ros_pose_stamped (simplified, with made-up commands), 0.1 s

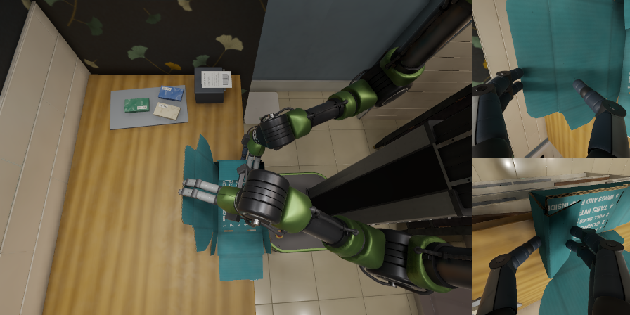R 410 -95 918, 26 36 -89, -5 93 36, 40, tips 0 -23 146, 12 37 148, -12 30 147. L 547 36 1093, 72 -26 -64, -60 21 -77, 78, tips 0 44 146, 12 -51 147, -12 -53 146. Base. Camera 505 143 1675, -8 -33 -94, -100 6 7
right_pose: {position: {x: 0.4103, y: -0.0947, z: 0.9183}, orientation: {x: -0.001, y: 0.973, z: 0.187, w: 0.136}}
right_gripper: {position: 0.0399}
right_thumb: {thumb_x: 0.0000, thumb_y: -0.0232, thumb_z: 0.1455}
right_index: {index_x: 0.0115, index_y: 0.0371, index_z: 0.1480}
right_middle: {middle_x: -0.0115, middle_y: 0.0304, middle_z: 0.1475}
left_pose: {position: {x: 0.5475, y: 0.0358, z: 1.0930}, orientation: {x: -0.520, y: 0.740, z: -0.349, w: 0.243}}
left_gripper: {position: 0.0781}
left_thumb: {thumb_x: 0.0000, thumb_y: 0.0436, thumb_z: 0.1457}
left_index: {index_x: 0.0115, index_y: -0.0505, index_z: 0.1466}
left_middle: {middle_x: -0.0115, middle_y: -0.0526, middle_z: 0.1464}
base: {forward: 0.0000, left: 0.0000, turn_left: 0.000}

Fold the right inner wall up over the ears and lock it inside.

right_pose: {position: {x: 0.4104, y: -0.0948, z: 0.9147}, orientation: {x: -0.002, y: 0.973, z: 0.185, w: 0.136}}
right_gripper: {position: 0.0250}
right_thumb: {thumb_x: 0.0000, thumb_y: -0.0143, thumb_z: 0.1435}
right_index: {index_x: 0.0115, index_y: 0.0237, index_z: 0.1460}
right_middle: {middle_x: -0.0115, middle_y: 0.0210, middle_z: 0.1456}
left_pose: {position: {x: 0.5185, y: 0.0373, z: 1.0854}, orientation: {x: -0.509, y: 0.751, z: -0.349, w: 0.233}}
left_gripper: {position: 0.0673}
left_thumb: {thumb_x: 0.0000, thumb_y: 0.0434, thumb_z: 0.1456}
left_index: {index_x: 0.0115, index_y: -0.0424, index_z: 0.1469}
left_middle: {middle_x: -0.0115, middle_y: -0.0406, middle_z: 0.1464}
base: {forward: 0.0001, left: -0.0001, turn_left: 0.000}
